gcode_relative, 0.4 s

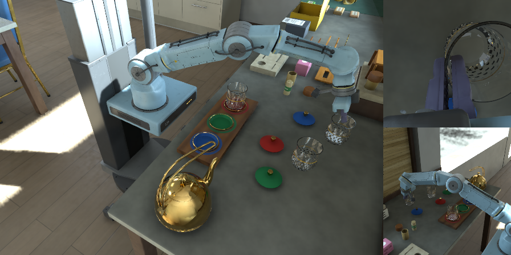R 808 132 74, 38 -13 -92, -4 -99 12, 5. Camera 721 -728 660, -38 63 -68, 85 52 1

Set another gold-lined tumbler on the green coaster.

G91 G1 X-12.8 Y-5.7 Z26.3 A-0.4 B-0.1 C-3.0 S0.3
